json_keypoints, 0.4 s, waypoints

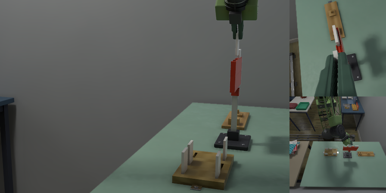R 1061 146 326, 19 62 -76, 95 -30 0, 4. Base. Camera 825 -1015 365, -4 98 -18, 100 4 0
{"arm": {"points": [1037.8, 71.4, 417.2, 1049.3, 149.8, 326.3, 1072.7, 142.5, 326.2]}, "base": [0.0, 0.0, 0.000]}

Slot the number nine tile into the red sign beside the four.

{"arm": {"points": [1037.7, 72.0, 394.4, 1051.4, 149.7, 303.4, 1070.4, 143.7, 303.4]}}
